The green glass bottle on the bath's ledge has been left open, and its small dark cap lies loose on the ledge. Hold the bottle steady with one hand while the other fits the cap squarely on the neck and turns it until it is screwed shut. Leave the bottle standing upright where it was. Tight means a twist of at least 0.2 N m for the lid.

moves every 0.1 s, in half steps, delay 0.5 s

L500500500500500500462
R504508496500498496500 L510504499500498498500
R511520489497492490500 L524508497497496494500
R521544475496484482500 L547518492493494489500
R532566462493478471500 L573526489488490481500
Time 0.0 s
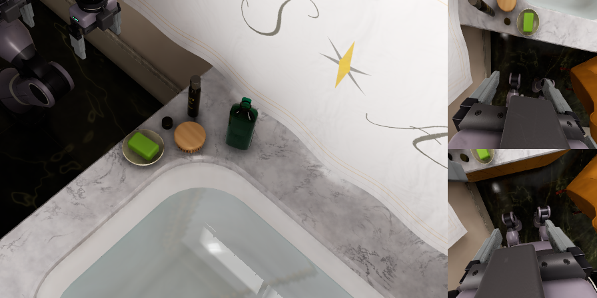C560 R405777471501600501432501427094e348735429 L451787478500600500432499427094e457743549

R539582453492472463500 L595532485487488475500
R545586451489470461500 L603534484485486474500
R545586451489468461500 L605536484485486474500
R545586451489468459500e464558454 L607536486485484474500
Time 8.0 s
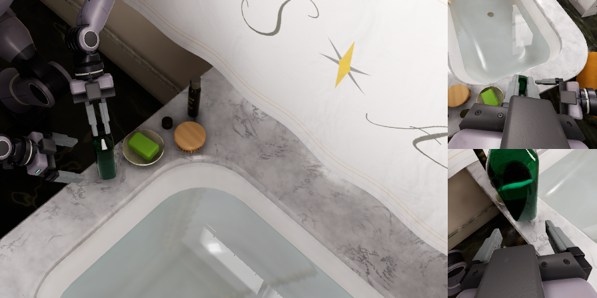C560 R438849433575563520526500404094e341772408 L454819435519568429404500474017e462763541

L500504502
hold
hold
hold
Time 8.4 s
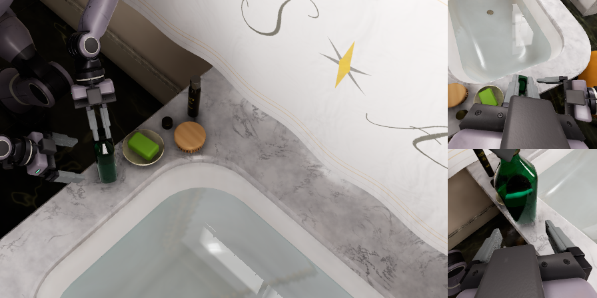C560 R438849433575563520526500404094e341772408 L454822435519568429404499474017e462765540

L500498500500500500500
hold
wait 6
L500500500500500500529
hold
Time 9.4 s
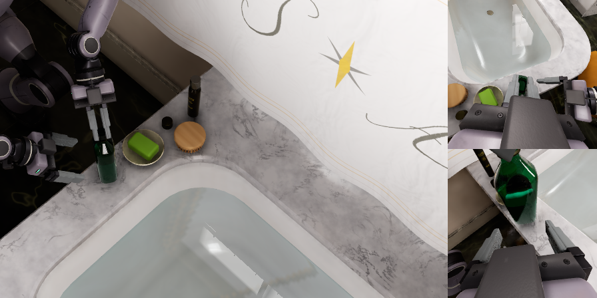C560 R438849433575563520526500404094e341772408 L454822435519568429404499474017e462765541

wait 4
R502500500
R508500501
R516500502 L500500502
R529502505 L498498504
R539502508 L499492510
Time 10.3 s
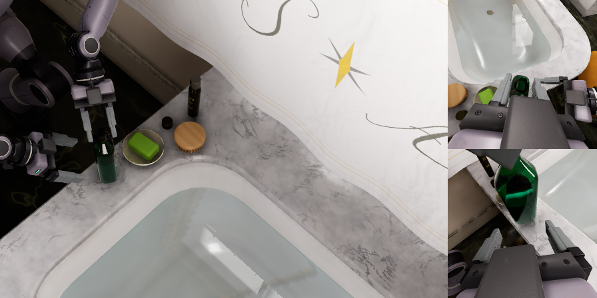C560 R438849433575563520526500404094e341772408 L454822435519568429404499474046e462765540

R545502509 L498476518502498500500
R547502509 L499462528504496500500
R547502509 L514464537508486503500
R543500509 L536482546517474508500
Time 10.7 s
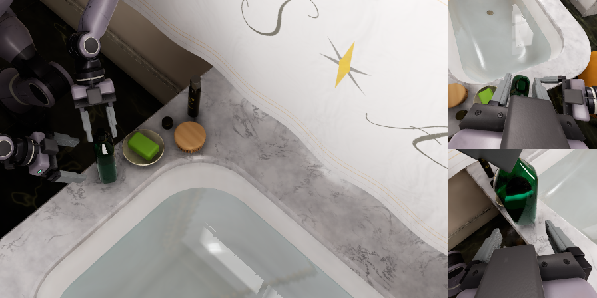C560 R440849433575563520526500404094e344771410 L454822435519568429404499474046e462765541

R535500506 L559514558528458515500
R523500503500502500460 L576540568535446520500
R512502501500502500460 L583556571535442524500
R504500500500500500460 L577560570531442527500
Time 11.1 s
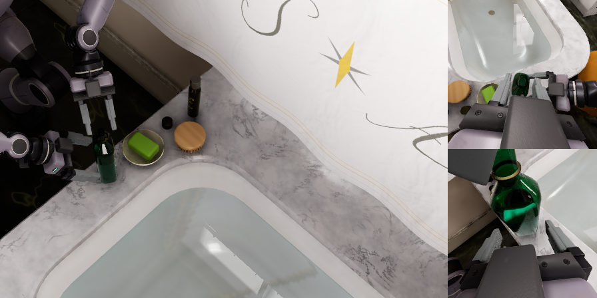C560 R450850435575563521527500404094e355770417 L454816440521569431404500471046e463760545

L570570566530442529500
L561578561526442533500
R500502500500500500460 L555582556522442536500
R500502500500500500490 L550582551518442536500
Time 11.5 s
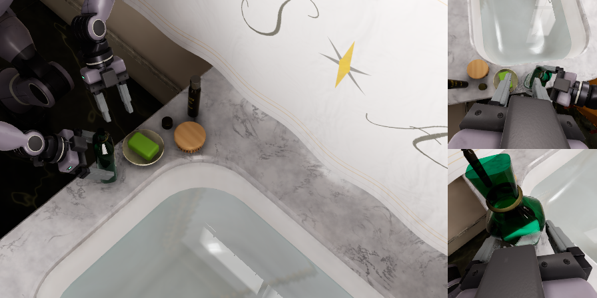C560 R456850436575563521526500404094e360769422 L465819450530582451415499447046e463758546

R500502500500500500490 L543580543514448533500
R500502500500500500490 L536574536511458527500
L523554524506474517500
L511534511503488508500
